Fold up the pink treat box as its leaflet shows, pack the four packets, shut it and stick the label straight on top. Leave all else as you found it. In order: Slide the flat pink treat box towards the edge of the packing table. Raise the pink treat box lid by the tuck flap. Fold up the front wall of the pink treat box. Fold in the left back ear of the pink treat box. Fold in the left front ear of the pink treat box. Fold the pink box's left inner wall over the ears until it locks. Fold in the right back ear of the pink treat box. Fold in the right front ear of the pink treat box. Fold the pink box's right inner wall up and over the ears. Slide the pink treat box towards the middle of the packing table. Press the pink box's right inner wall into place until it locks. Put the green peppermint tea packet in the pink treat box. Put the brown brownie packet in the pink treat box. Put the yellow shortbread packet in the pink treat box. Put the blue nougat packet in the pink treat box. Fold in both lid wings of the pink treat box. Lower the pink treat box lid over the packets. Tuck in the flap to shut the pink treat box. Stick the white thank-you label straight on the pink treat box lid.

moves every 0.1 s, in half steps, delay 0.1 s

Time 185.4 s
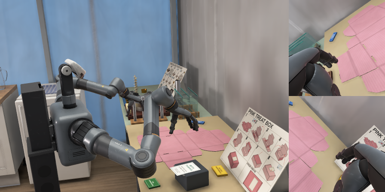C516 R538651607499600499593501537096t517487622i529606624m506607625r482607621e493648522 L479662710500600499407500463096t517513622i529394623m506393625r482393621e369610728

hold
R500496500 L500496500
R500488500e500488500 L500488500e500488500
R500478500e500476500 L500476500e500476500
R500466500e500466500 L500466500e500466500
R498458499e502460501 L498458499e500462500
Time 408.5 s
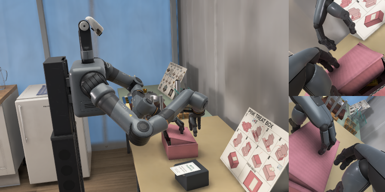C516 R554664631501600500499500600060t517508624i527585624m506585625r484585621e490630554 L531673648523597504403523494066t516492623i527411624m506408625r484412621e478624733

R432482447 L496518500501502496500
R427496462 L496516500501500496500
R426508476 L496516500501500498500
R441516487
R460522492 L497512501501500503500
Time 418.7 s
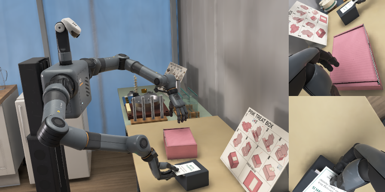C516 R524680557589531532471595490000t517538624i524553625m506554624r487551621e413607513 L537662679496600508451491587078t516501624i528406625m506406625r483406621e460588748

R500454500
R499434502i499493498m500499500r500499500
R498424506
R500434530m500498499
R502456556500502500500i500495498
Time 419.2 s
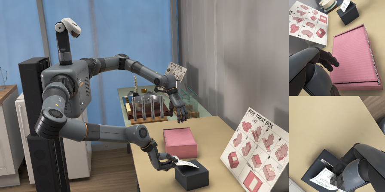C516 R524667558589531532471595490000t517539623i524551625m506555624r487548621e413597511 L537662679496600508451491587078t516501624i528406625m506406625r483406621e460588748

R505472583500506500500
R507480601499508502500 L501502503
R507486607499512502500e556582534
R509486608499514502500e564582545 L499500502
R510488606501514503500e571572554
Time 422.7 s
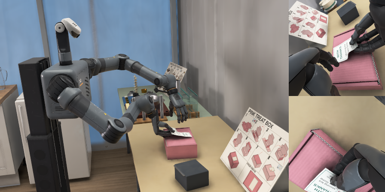C516 R527672649590542506458591497000t517539623i524551625m506554624r487548621e460633571 L538662679496600508451491587078t516501624i528406625m506406625r483406621e460588748

R492498504500508500500 L511508442504530495500
R493498502500508500500 L514512428505536493500e543516452
R496500500 L514522435505530493500e539518453
L510532450504522495500e530518460
L502540471e516522474
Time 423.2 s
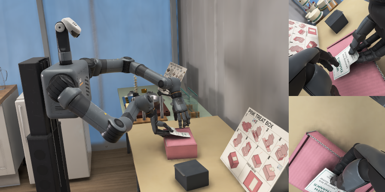C516 R526672650591542501458591499000t517539623i524551625m506554624r487548621e460634573 L541666664503599511476490596078t516501624i528406625m506406625r483406621e471593736

L501538485501504498500
R499498504 L499534497
R499500502 L498524499
Rt501506498 L497516501
Ri499493497
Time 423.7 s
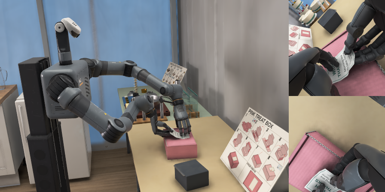C516 R526672650591542501458591499000t517539624i524553625m506553624r487548621e460633573 L542673660505599511479491597078t516501624i528407625m506406625r483406621e471597733

hold
L497512501
Li500498500
L497516501
L497518503
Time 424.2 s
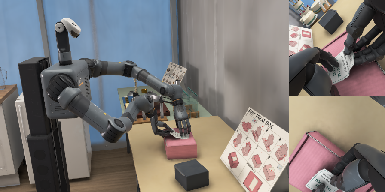C516 R526672650591542501458591499000t517539624i524553625m506553624r487548621e460633573 L542673660505599510479491597078t516501624i528408625m506406625r483406621e471597733

L497520503i500497500
L497522503
Li500496500
hold
hold
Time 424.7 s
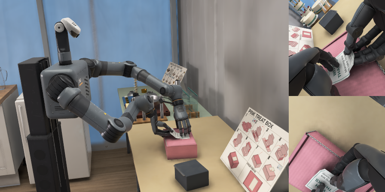C516 R526672650591542501458591499000t517539623i524553625m506553624r487548621e460633573 L542673660506599509479492598077t516501624i528408625m506406625r483406621e471598733

R500496500t500503499i500496499m500499499 L497522503i500495500
R500494500t500499500i500499500m500499500
R500494500i500501500m500501500r500501500 L497524503i501494500
R498494499t500498500i500500499m500501500r500502500
R496494499t500498500i500501499m500501499r500503500
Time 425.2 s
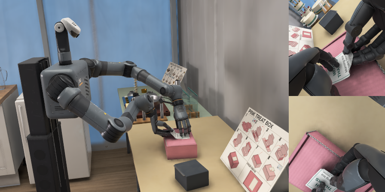C516 R526671650591542501458591499001t517538624i524556626m506556625r487548621e460633573 L542673660506599509479493598078t516501624i528408625m506406625r483406621e471598734

R494494500t500497500i500500499m500501498r500504500 Li501494499
R492498499t500492500i501508499m500508499r499514501
R491502501i501509498m500509499r499511500 Li500496499
R489502500t500494500i501507498m500507498
R487504500i500503498r500505499 L497522501i500497499
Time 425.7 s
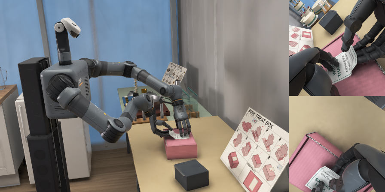C516 R524670650591542500458591499018t517531624i525566625m506566626r486560621e460633572 L542674660506599509479493598079t516501624i528405625m506406625r483406621e471598733

Rt500499500i500499500
Ri500497501m500501497r500503500
R490506503m500501497 L499522504
hold
Ri500498500m500501498
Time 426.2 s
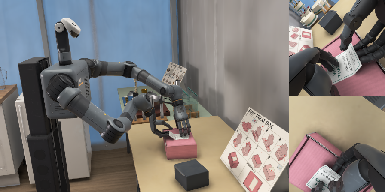C516 R524670650591542500458591500021t517528624i525567625m506567625r486565621e459634572 L542674660506599509480493598079t516501624i528406625m506406625r483406621e471598733

R497502501 Li500497499
R502500501 L499524504
R502498501i500497499m500502500 Lm500499500
R500496500m500501501 Li500498500
R496496500
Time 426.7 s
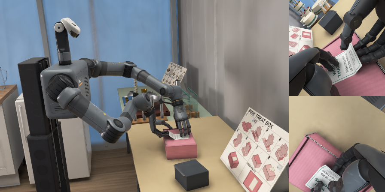C516 R523669650591542501458591499022t517528624i525567625m506567623r486565621e460633572 L542674660506599509480493598079t516501624i528405624m506406624r483406621e471598733

R489498500m500498501 L498524506507498503500i500498501
R485500499i499494499 L499524504
R484500498 Li500499501
R484500498i499493498m500498500
R485500499i500497499e492510499
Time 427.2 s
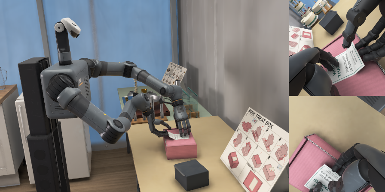C516 R521669650591542501458591499020t517528624i525564625m506567625r486565621e459634571 L541674660505600508480493598079t516501624i528405625m506406624r483406621e471598733

R494502498i500501500m500499500
Ri500503501
Lm500501500
hold
Li500500499
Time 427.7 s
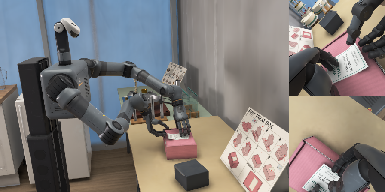C516 R519669650591542501458591499020t517528624i525565625m506565624r486565621e458635571 L541674660506600508479493598079t516501624i528405625m506406624r483406621e471598733

hold
hold
R507506498 Li500500501
L500526506i500500501m500499501
hold
